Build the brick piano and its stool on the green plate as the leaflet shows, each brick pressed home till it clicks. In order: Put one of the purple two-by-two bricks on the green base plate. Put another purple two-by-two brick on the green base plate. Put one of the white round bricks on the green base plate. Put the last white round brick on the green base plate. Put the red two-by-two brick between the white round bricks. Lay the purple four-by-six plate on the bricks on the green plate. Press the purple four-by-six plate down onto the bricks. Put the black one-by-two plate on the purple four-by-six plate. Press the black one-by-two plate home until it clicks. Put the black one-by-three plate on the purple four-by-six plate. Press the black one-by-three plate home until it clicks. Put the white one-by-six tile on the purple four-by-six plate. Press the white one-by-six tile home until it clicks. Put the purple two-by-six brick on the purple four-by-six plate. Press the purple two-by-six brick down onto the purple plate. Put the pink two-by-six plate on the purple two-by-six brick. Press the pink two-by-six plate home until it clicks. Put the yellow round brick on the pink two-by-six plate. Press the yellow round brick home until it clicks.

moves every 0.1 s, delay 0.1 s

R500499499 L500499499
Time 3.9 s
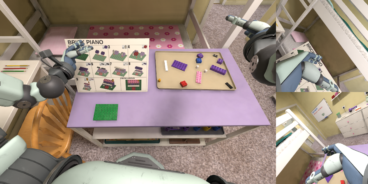C558 R569545336474513596593529521081t513490603i518589604m503590605r489590602e592505243 L449578354571492570565469430081t513510603i518411604m503411605r489410602e405522285 E507558

R501500499
R501502500
R503505501499499500500
R505509503e502501501
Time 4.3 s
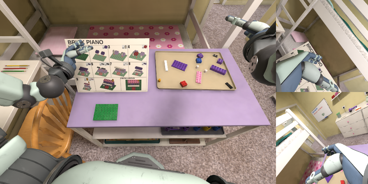C558 R570546337474514596593529521081t513490603i518589604m503590605r489590602e593506244 L449578354571492570565469430081t513510603i518411604m503411605r489410602e405522285 E507558

R507512505498499501500e501501501 L501500498
R509515506498499501500e502502502
R511519507497499501500e505504504
R514522507498499501500e505504504
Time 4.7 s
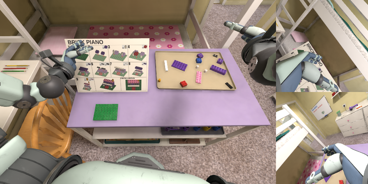C558 R573552340472516595593531522081t513490603i518589604m503590605r489590602e594506244 L449578354571492570565469430081t513510603i518411604m503411605r489410602e405522285 E507558

R517524507498499502500e506505504
R521526506e507506503
R525527505499501502500e508506503
R528527503e508507504
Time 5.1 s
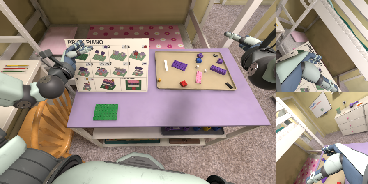C558 R582563343472518594592534521081t513490603i518589604m503590605r489590602e597508245 L449578354571492570565469430081t513510603i518411604m503411605r489410602e405522285 E507558

R533528500500503501500e509507503
R537528496501505501500e509508503
R542528493502507500500e509509503
R547526488503509499500e509509502
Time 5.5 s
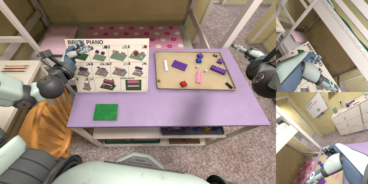C558 R597575343478516596593534515081t513490603i518589604m503590605r489590602e601512246 L449578354571492570565469430081t513510603i518411604m503411605r489410602e405522285 E507558

R552525482504511498500e509508501
R555523476504513496500e509508501
R558521469503515495500e509508501
R560518462502516494500e509508499
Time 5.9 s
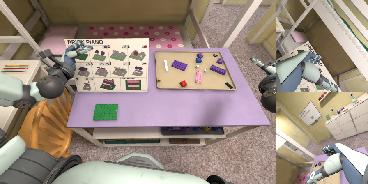C558 R621585333497512599596529500081t513490603i518589604m503590605r489590602e604515246 L449578354571492570565469430081t513510603i518411604m503411605r489410602e405522285 E507558

R562520453499517492500
R564533442490518489500
R565549431477516489500e512515504
R563557420467514490500e513517503
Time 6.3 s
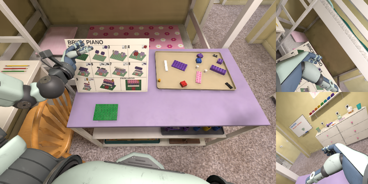C558 R648599311523525594596512474081t513490603i518589604m503590605r489590602e608520247 L449578354571492570565469430081t513510603i518411604m503411605r489410602e404522285 E507558

R557553410464512491500e512516502
R549543405464510492500e511515502
R541532404465509493500e510513500
R534522404465508494500e508512500
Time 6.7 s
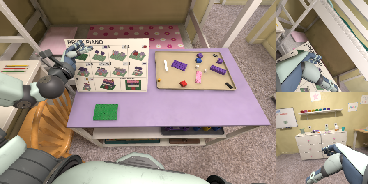C558 R669617277539560570591486462081t513490603i518589604m503590605r489590602e611524248 L449578354571492569565469430081t513510603i518411604m503411605r489410602e404522285 E507558

R527512408467507496500e506510500
R521504412468506497500e506509500
R516497417469505498500e505508500
R512492425472504499500e504507500
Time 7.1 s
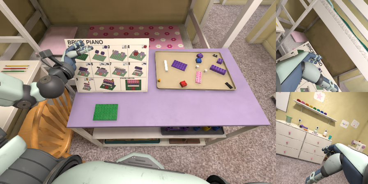C558 R681622234548583527586461467081t513490603i518589604m503590605r489590602e615530249 L449578354571492570565469430081t513510603i518411604m503411605r489410602e404522285 E507558

R509488435476504499500e503506500
R506486445479503499500e503505500
R504486456483503500500e502504501
R502488466487502500500e502503501
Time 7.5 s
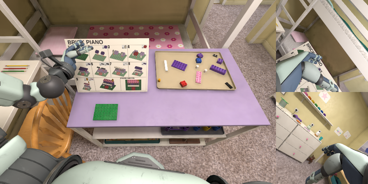C558 R684617209549587498584451477081t513490603i518589604m503590605r489590602e616533249 L449578354571492570565469430081t513510603i518411604m503411605r489410602e404522285 E507558

R501491476490501500500e501502500
R499494485494501500500
R499497493
hold
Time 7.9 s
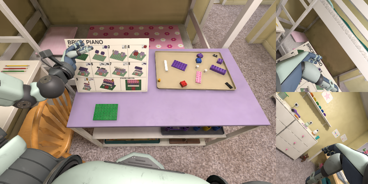C558 R685614202549586488584449481081t513490603i518589604m503590605r489590602e617533249 L449578354571492570565469430081t513510603i518411604m503411605r489410602e404522285 E507558

hold
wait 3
R498499499
hold
hold
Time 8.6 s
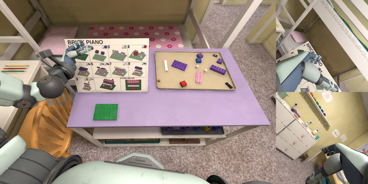C558 R685614202549586489584449481081t513490603i518589604m503590605r489590602e617533249 L449578354571492570565469430081t513510603i518411604m503411605r489410602e404522285 E507558

hold
R499499499 B500499501
B499498506
B497495514
B496491523
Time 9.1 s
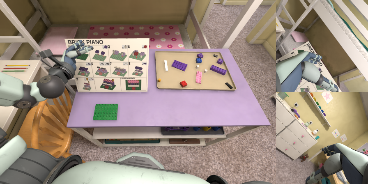C558 R684614202549586489584449481081t513490603i518589604m503590605r489590602e617533249 L449578354571492570565469430081t513510603i518411604m503411605r489410602e404522284 E507558

B495488531
B494485539
B492482546
B491479553
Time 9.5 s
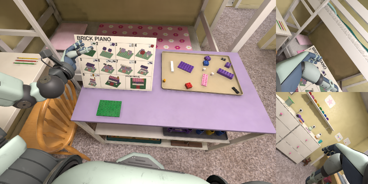C558 R685614202549586489584449481081t513490603i518589604m503590605r489590602e617533250 L449578354571492570565469430081t513510603i518411604m503411605r489410602e404522283 E507558

B491477559
B490474565
B489472570
B488471574
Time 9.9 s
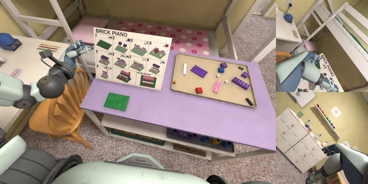C558 R685614202549586489584449481081t513490603i518589604m503590605r489590602e618533251 L449578354571492570565469430081t513510603i518411604m503411605r489410602e405522282 E507558

B488469578
B488467582
B488467584
B487466586
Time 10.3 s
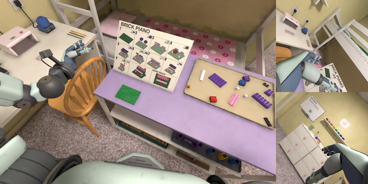C558 R685614202549586489584449481081t513490603i518589604m503590605r489590602e617533249 L449578354571492569565469430081t513510603i518411604m503411605r489410602e405522286 E507558

B487466585
B487465587
B488466586
B488467583
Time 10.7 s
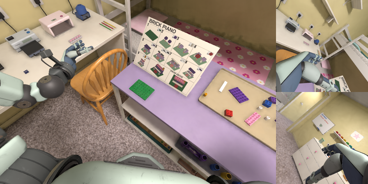C558 R685614202549586489584449481081t513490603i518589604m503590605r489590602e617533249 L449578354571492569565469430081t513510603i518411604m503411605r489410602e405522286 E507558

B488468581
B488470577
B489472573
B489473569
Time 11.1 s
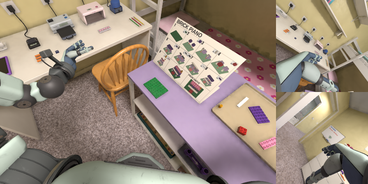C558 R684614202549586489584450481081t513490603i518589604m503590605r489590602e616533249 L449578354572492569565469430081t513510603i518411604m503411605r489410602e404522286 E507558

B490475563
B491477558
B492480551
B493483545
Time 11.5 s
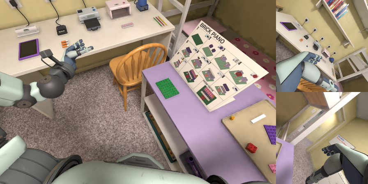C558 R684614202549586489584450481081t513490603i518589604m503590605r489590602e617533251 L449578354571492569565469430081t513510603i518411604m503411605r489410602e404522284 E507558

B494486537
B495489529
B496492521
B498495513
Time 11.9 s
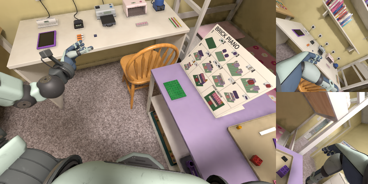C558 R684614202549586489584450481081t513490603i518589604m503590605r489590602e616533249 L449578354571492570565469430081t513510603i518411604m503411605r489410602e404522286 E507558

hold
hold
hold
hold
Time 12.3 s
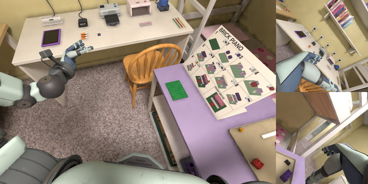C558 R684614202549586489584449481081t513490603i518589604m503590605r489590602e617533249 L449578354571492570565469430081t513510603i518411604m503411605r489410602e404522285 E507558

hold
R499500499 L499500499
R499504499e500505500 L499505499e500505501
R499512499e500513500 L499513499e501513500
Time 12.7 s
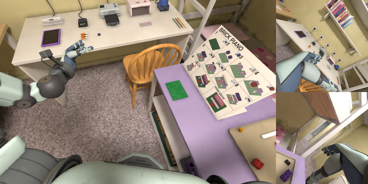C558 R684614202549586489584449481081t513490603i518589604m503590605r489590602e617533249 L449578354571492570565469430081t513510603i518411604m503411605r489410602e404522286 E507558

R499520500e500520500 L499521499e500521500
R499525500e501524499 L499526499e497528502
R499527499e502525498 L499527499e494531504
R499523499e501523499 L499523499e497526502
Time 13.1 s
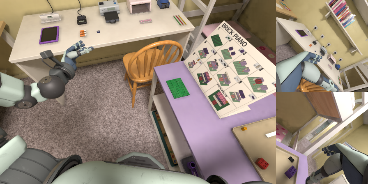C558 R684615202549586489584450481081t513490603i518589604m503590605r489590602e617535248 L449579354571492570565469430081t513510603i518411604m503411605r489410602e403525286 E507558

R499520499e500521500 L499521499e500521500
R500520499e499521501 L499520498e501520500
R500520499e499521501 L499520498e502520500
R499514499e498518503 L499515499e507511497
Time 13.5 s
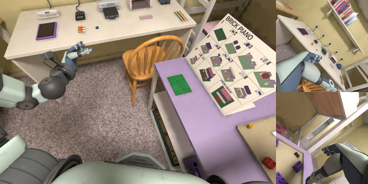C558 R685616202549586489584450481081t513490603i518589604m503590605r489590602e617535248 L449580354571492570565469430081t513510603i518411604m503411605r489410602e403525286 E507558

R499506499e497510503 L499507499e507504496
R499501499 L499502499e503500498
hold
hold
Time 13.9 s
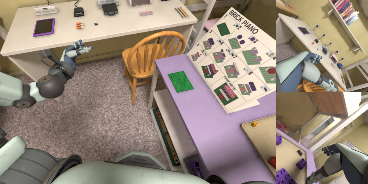C558 R684614202549586489584449481081t513490603i518589604m503590605r489590602e617533249 L449578354571492570565469430081t513510603i518411604m503411605r489410602e404522285 E507558

hold
E499500
E485499
E458496
E424493
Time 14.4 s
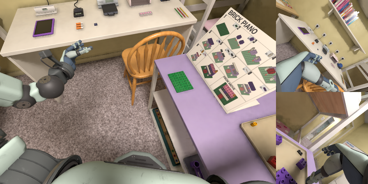C558 R685614204549586489584449482081t513490603i518589604m503590605r489590602e616533250 L448578353571492570565469431081t513510603i518411604m503411605r489410602e404522284 E507558

E393490
E371488
E363487
E369487
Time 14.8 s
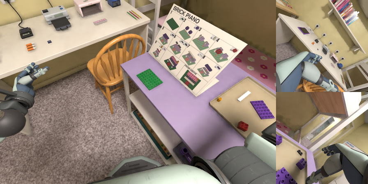C556 R679615288549586512584449521081t513490603i518589604m503590605r489590602e597534299 L400579317532492594589469467081t513510603i518411604m503411605r489410602e392523236 E480556

E390489
E423493
hold
hold
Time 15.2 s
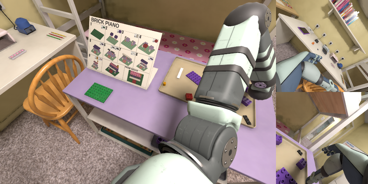C553 R641615356540586531568449554081t513490603i518589604m503590605r489590602e562534332 L375579268491492599595469506081t513510603i518411604m503411605r489410602e400523190 E456553

hold
hold
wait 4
Ri501500500r500493501
Rm501500500r500468497
